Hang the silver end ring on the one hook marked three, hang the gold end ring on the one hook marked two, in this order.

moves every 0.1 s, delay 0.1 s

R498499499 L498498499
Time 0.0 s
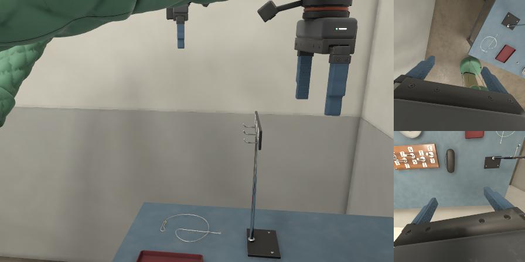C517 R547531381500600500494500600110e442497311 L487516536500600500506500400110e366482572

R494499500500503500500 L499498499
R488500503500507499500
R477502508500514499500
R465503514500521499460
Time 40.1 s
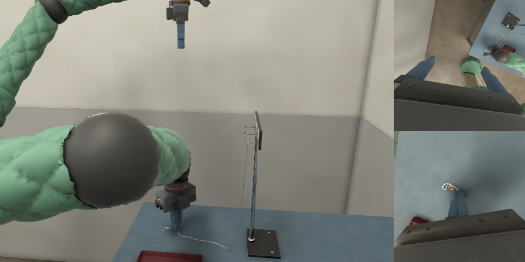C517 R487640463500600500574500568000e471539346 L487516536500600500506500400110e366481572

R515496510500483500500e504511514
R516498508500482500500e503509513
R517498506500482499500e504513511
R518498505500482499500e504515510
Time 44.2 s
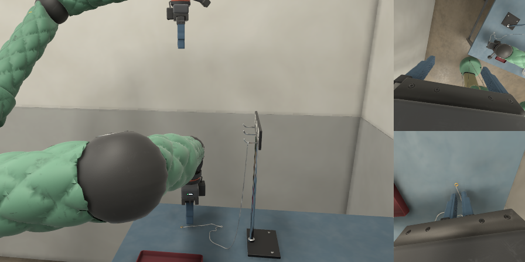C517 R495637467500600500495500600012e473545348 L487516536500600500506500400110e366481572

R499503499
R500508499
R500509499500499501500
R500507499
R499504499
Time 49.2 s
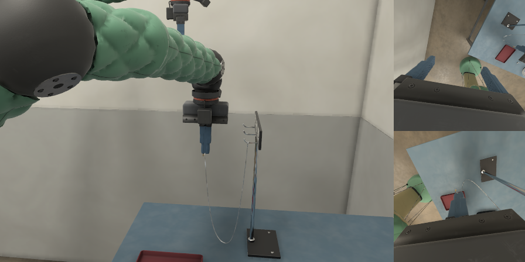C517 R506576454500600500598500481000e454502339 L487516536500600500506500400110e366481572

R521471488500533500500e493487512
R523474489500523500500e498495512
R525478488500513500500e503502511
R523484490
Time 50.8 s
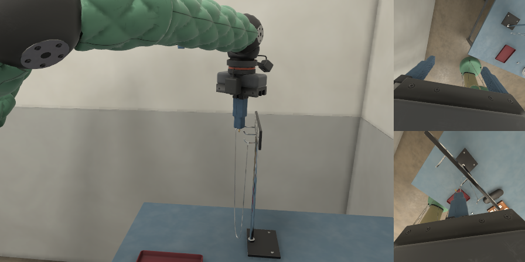C517 R526559446500600500577500436000e450496342 L487516536500600500506500400110e366481572

hold
hold
hold
hold
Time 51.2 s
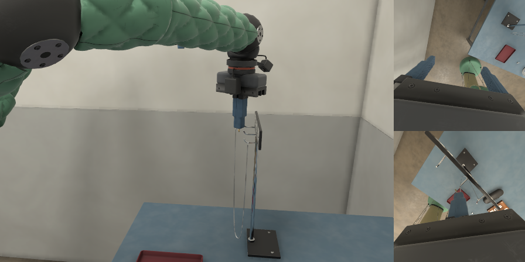C517 R526558446500600500577500436000e450496342 L487516536500600500506500400110e366481572

hold
hold
hold
hold
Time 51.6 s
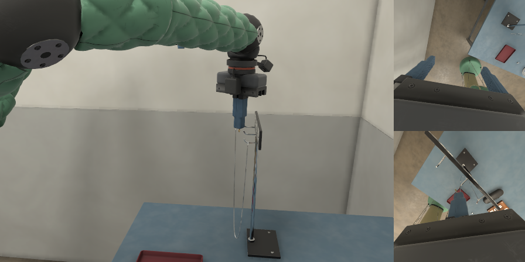C517 R526559446500600500577500436000e450496342 L487516536500600500506500400110e366481572

hold
hold
hold
hold
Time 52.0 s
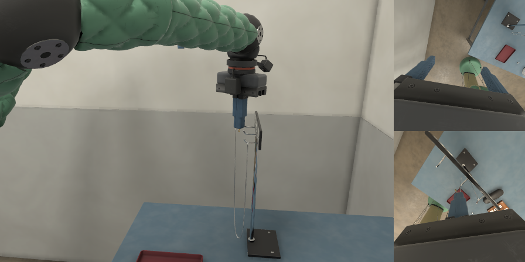C517 R526559446500600500577500436000e450496342 L487516536500600500506500400110e366481572

hold
hold
hold
hold
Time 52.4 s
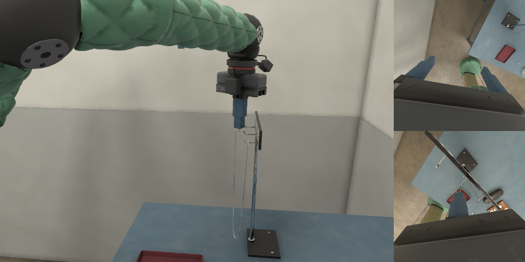C517 R526559446500600500577500436000e450496342 L487516536500600500506500400110e366481572

hold
hold
hold
hold
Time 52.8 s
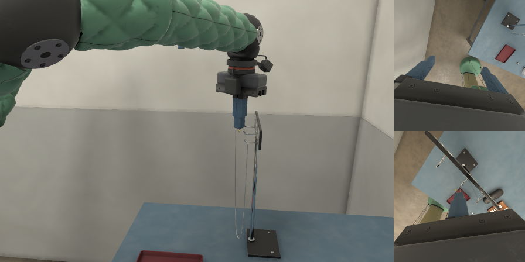C517 R526559446500600500577500436000e450496342 L487516536500600500506500400110e366481572

hold
hold
hold
hold
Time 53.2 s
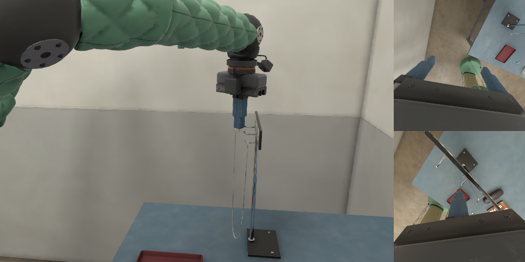C517 R526559446500600500577500436000e450496342 L487516536500600500506500400110e366481572

hold
hold
hold
hold
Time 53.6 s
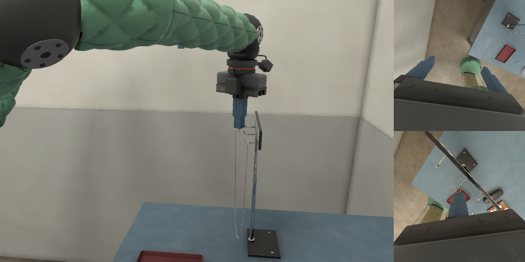C517 R526559446500600500577500436000e450496342 L487516536500600500506500400110e366481572

hold
hold
hold
R501499499
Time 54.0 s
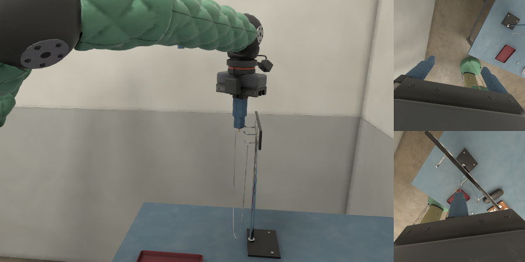C517 R526559446500600500577500436000e450496342 L487516536500600500506500400110e366481572

R503499499
R504499498
R503499497
R502499497
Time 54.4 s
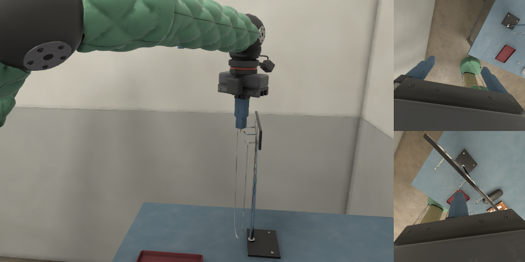C517 R527559446500600500577500436000e451497343 L487516536500600500506500400110e366481572

R502498497
R502498497
R501499497
R501500497
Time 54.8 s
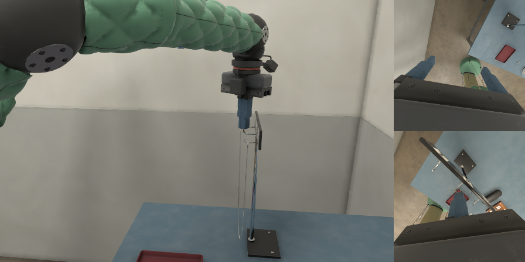C517 R529559445500600500577500436000e451497343 L487516536500600500506500400110e366481572

R501500497
R502500498
R502501498
R502503499
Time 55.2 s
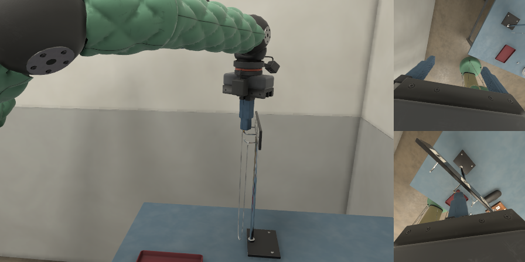C517 R530559444500600500577500436000e452498343 L487516536500600500506500400110e366481572

R502504499
R500502498
R498501496
R497502494
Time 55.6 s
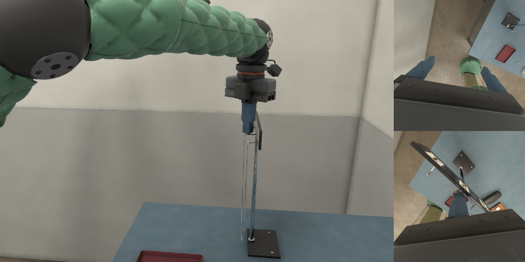C517 R531561444500600500577500436000e453499343 L487516536500600500506500400110e366481572

R497503493
R498502495
hold
hold
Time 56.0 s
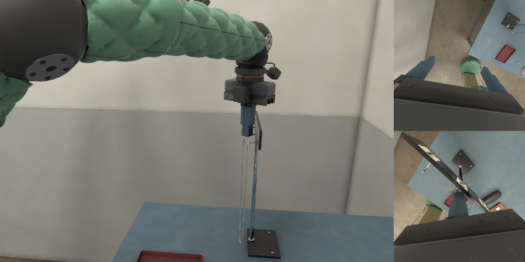C517 R530563443500600500577500436000e453499341 L487515536500600500506500400110e366481572

hold
hold
hold
hold
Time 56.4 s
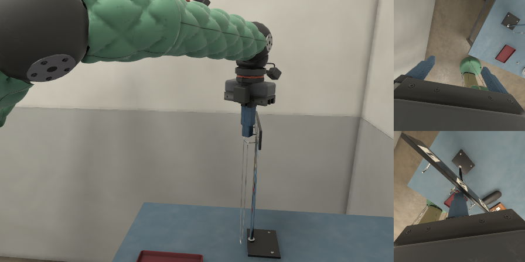C517 R530563443500600500577500436000e453499341 L487516536500600500506500400110e366481572

hold
hold
hold
R499499499500501500510
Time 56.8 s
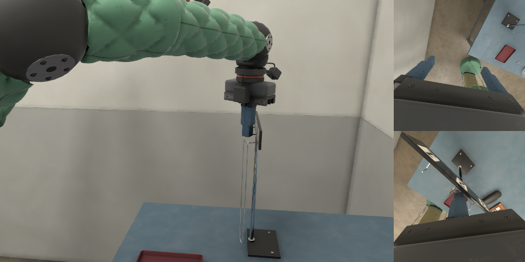C517 R530563443500600500577500436000e453499341 L487516536500600500506500400110e366481572

R499499499500501500509
hold
hold
hold
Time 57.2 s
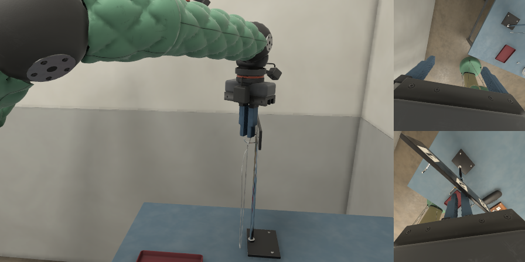C517 R530563443500600500576500435008e453499341 L487516536500600500506500400110e366481572

hold
hold
hold
hold
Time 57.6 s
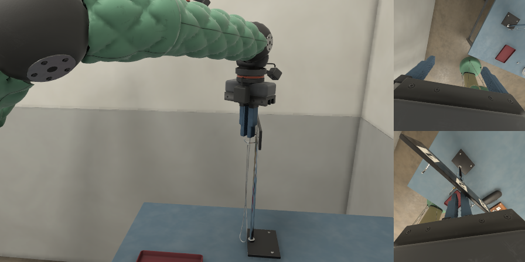C517 R530563443500600500576500435008e453499341 L487516536500600500506500400110e366481572

hold
hold
hold
hold
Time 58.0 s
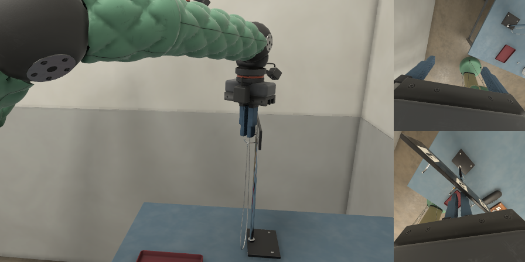C517 R530563443500600500576500436008e453499341 L487516536500600500506500400110e366481572

hold
hold
hold
hold
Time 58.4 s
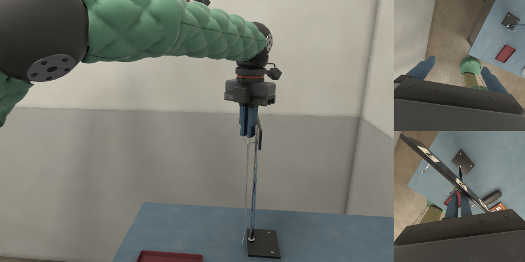C517 R530563443500600500576500436008e453499341 L487516536500600500506500400110e366481572

hold
hold
hold
R494496498
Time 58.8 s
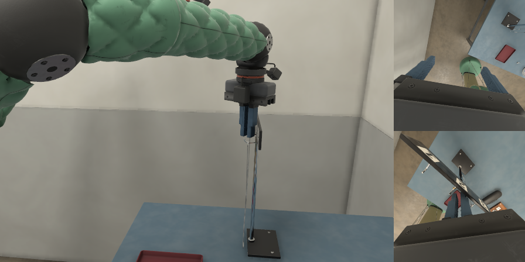C517 R530563443500600500576500436008e453499341 L487516536500600500506500400110e366481572

R487494498
R477489497e495493498
R468486496500500500540
R461483496500500500540
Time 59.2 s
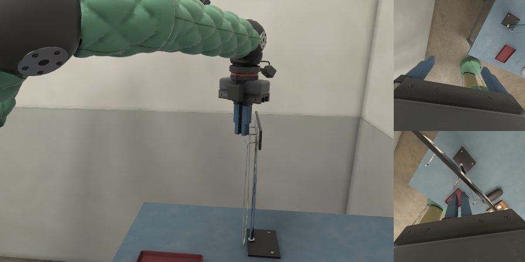C517 R524560442500600500576500435008e448494337 L487516536500600500506500400110e366481572

R458482497500499500540
R463483497500500500531
R468486497e491491495
R478490497e495494499
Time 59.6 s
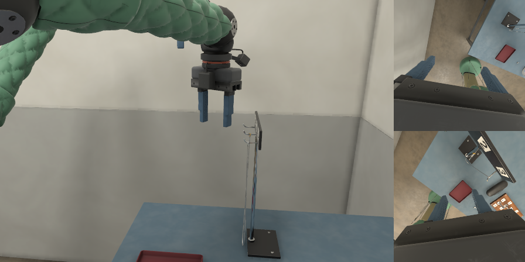C517 R507553441501600500577499436060e442488331 L487515536500600500506500400110e366481572

R486494498e500499501
R493497499e503503503
R497498499
hold
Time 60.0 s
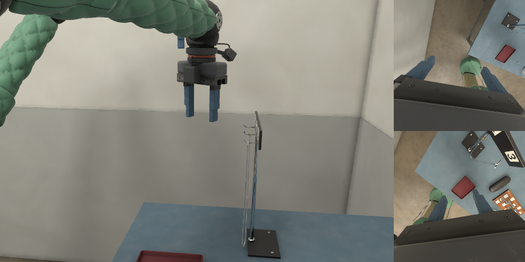C517 R502552441500600500576500435060e440487330 L487516536500600500506500400110e366481572

hold
hold
R499499498
hold
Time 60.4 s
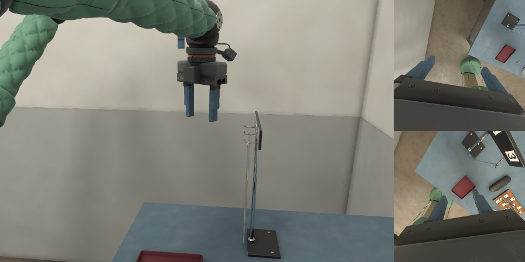C517 R502552441500600500576500435060e440487330 L487516536500600500506500400110e366481572

hold
hold
hold
hold
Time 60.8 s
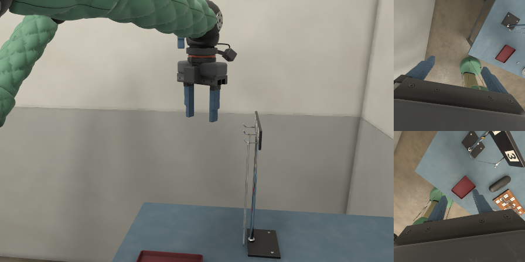C517 R502552441500600500576500436060e440487330 L487516536500600500506500400110e366481572

hold
hold
hold
hold
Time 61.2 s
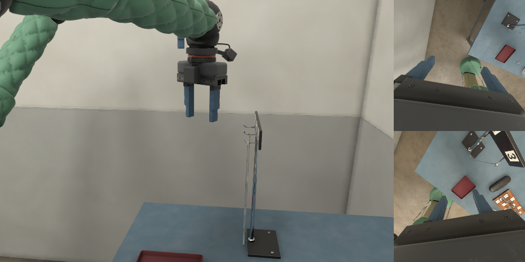C517 R502552441500600500576500436060e440487330 L487516536500600500506500400110e366481572

hold
hold
hold
hold
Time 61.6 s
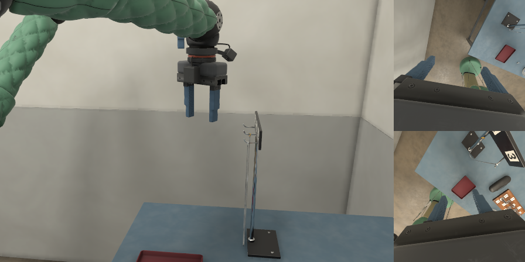C517 R502552441500600500576500436060e440487330 L487516536500600500506500400110e366481572

done
